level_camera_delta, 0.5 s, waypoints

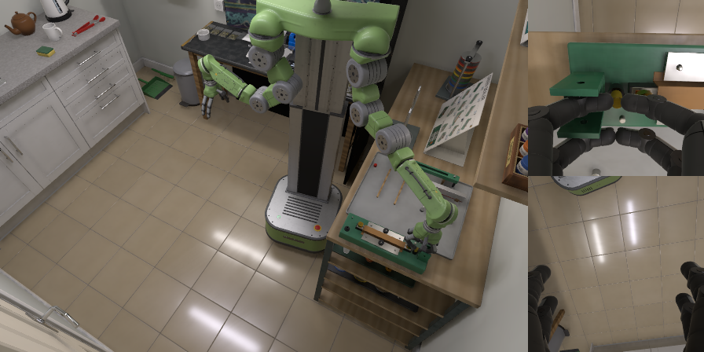R -296 1197 1407, 0 100 0, -61 0 -79, 126, tips 18 -74 147, 18 74 147, -18 74 147, -18 -74 147. L 558 1256 620, 0 100 0, -86 0 50, 6, tips 18 12 131, 18 -10 131, -18 -7 130, -18 8 130. Base. Camera 1341, -3 79 62, 100 4 0

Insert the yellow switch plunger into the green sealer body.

R500500500500500500500r500500500 L500500500500500500503t500502500i500498500m500498500r500502500 B500500500
